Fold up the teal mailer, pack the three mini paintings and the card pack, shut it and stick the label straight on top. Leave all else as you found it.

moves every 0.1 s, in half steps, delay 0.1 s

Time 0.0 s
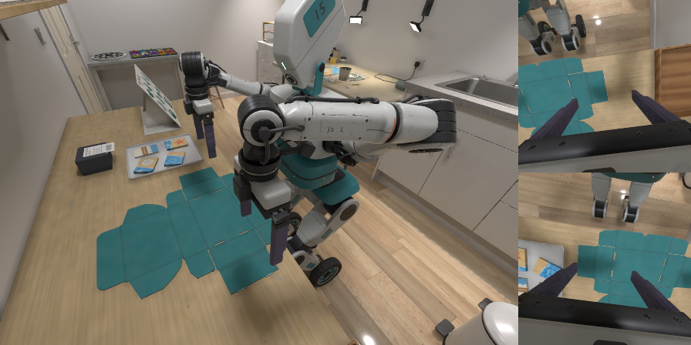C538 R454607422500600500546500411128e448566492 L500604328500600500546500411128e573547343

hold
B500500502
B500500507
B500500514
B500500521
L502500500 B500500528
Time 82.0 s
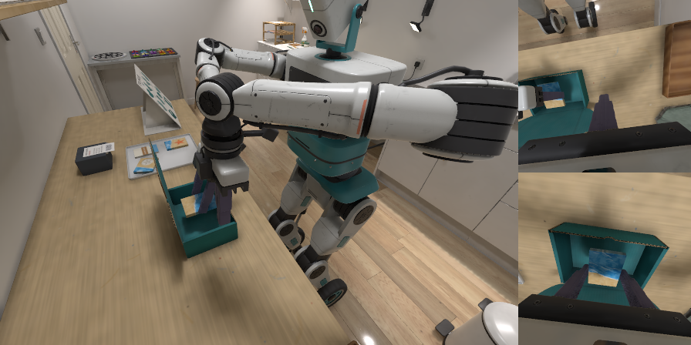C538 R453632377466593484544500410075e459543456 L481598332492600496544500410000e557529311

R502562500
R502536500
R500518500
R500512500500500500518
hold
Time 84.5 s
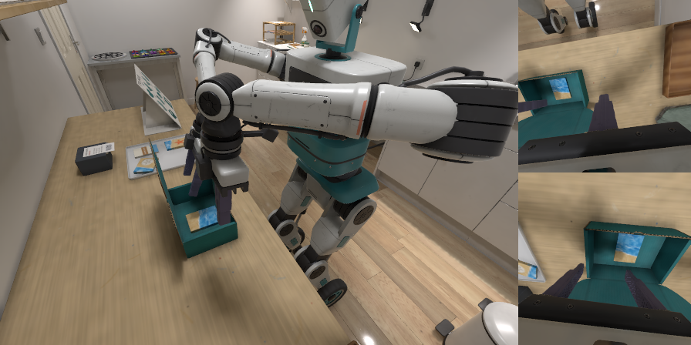C538 R442623394465592485538499408099e456536472 L481598332492600496544500410000e557529311

R426496610502512500500
R426498610502512502503e506500598
R426498610500514500500e511502593
R426498608500514500503
R422502605502514500500
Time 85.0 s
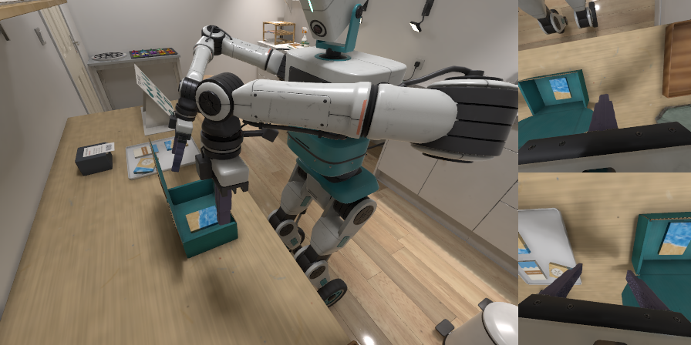C538 R421622424464593489527499404108e456537500 L481598332492600496544500410000e557529311

R417504597502514500500
R404514578502512500500
R392528559502512502505
R383534545500512502500
R383534539500512502500e483524461
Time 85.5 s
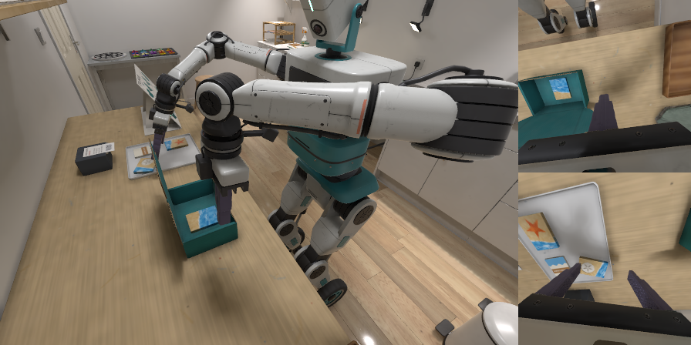C538 R395626446464593494515500401113e458543513 L481598332492600496544500410000e557529311

R400530532500510502500
R424522522500508502500
R459512511
R486502501
hold
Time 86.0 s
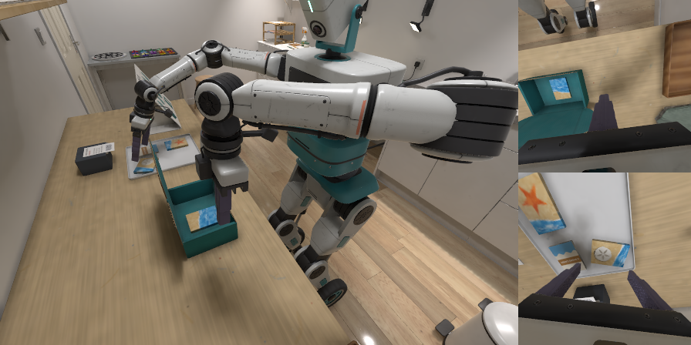C538 R375632453463593497508500400113e454549504 L481598332492600496544500410000e557529311

hold
hold
hold
R502500498
R500502496
hold
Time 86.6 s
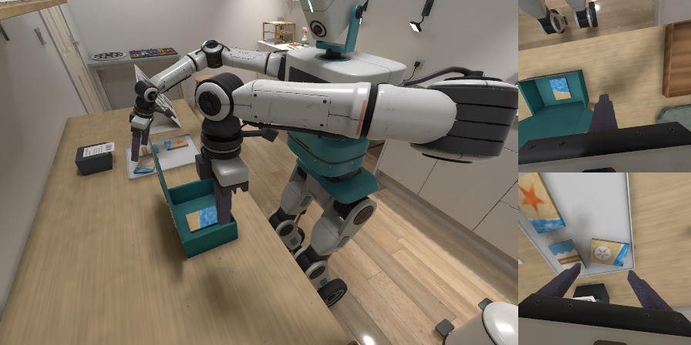C538 R375632453463593497508500400113e454549504 L481598332492600496544500410000e557529311

hold
hold
R498532494
R495562490500498500500
R495564492
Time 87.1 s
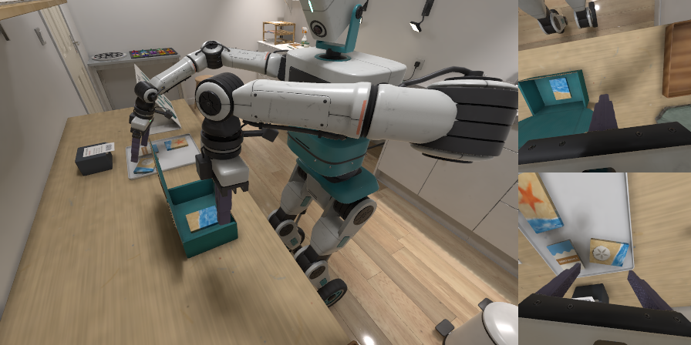C538 R375635452463593496508500400113e453551502 L481598332492600496544500410000e557529311

R498548496
R500532500
R498522502
R500512500
hold
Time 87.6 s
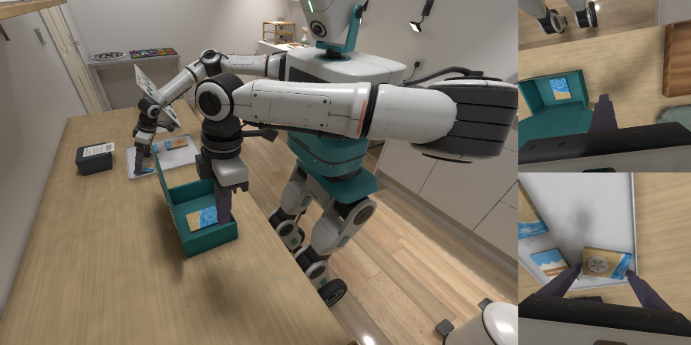C538 R374647451463593496509500400113e452557499 L481598332492600496544500410000e557529311

hold
hold
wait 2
R498500502
hold
hold
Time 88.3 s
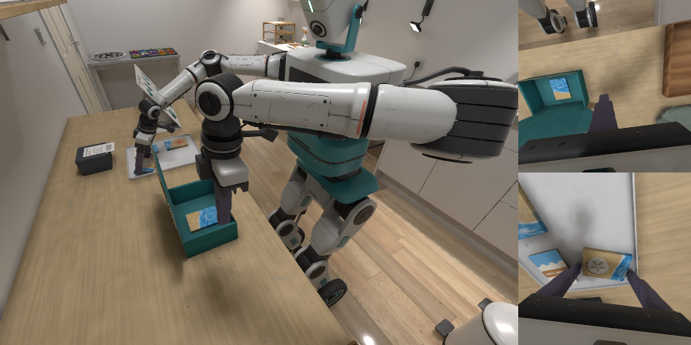C538 R374648451463593496509500400113e452557499 L481598332492600496544500410000e557529311

hold
R500498500500500500478
hold
R500500500
hold
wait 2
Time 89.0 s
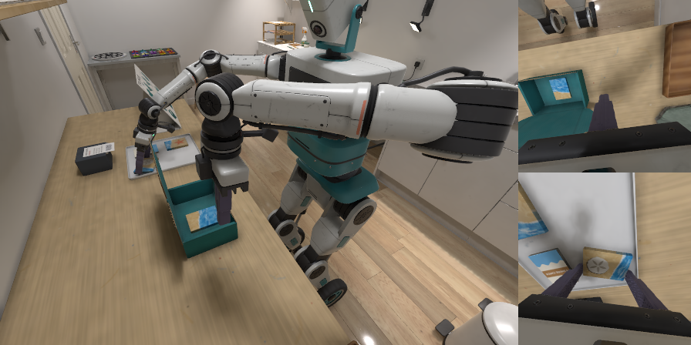C538 R374648451463593496509500400101e452557499 L481598332492600496544500410000e557529311

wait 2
R502450500
R506404498
R527400486500498500500e510442523
R554430472500494500500
R579458460502492500500
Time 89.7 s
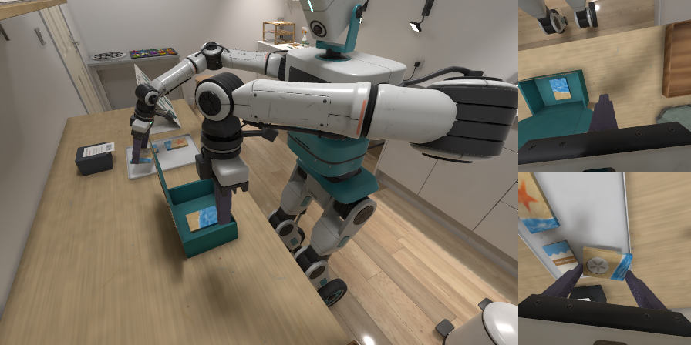C538 R377632450462593496510499401101e454549503 L481598332492600496544500410000e557529311

R598476450502490498500
R606482445500488498500
R608484445500488498500
R608484445500490498500
R608484443500488498500e503472484
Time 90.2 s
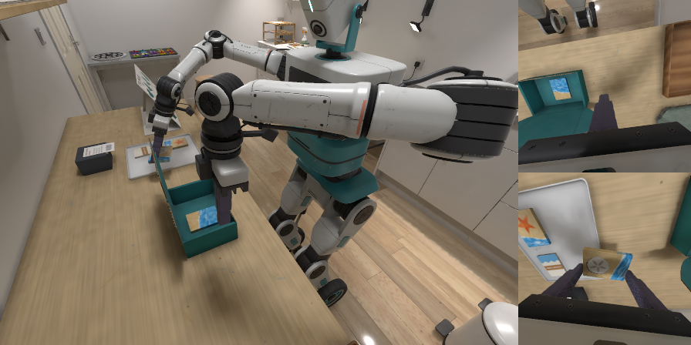C538 R402624437462592493520500402101e456541508 L481598332492600496544500410000e557529311

R608484443500488498500
R608484443500488498500
R608484443500488498500
R606484443500488498500
R599488438500490498500
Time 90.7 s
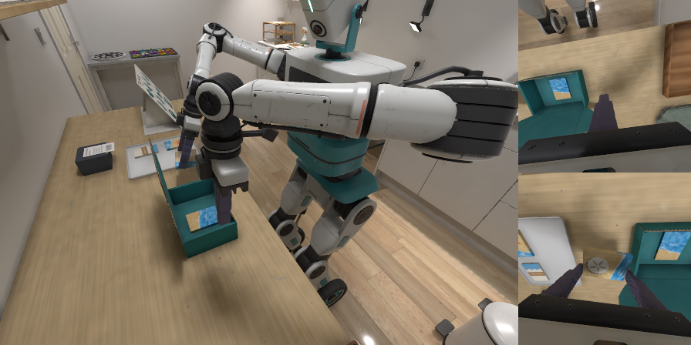C538 R432620422464592488530500405101e457534501 L481598332492600496544500410000e557529311

R587492431500490498500e500478424
R559504415500490498500
R532512397500490500500
R517520386500490500500
R509522385498490500500
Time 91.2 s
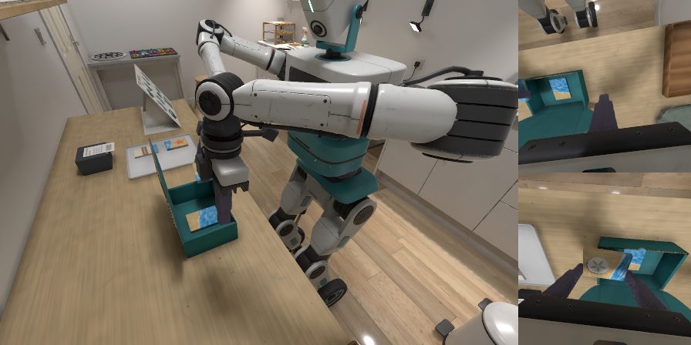C538 R451619400465593486539501408101e456531478 L481598332492600496544500410000e557529311

R504518399498492500500
R502514424498494500500
R501508458
hold
hold
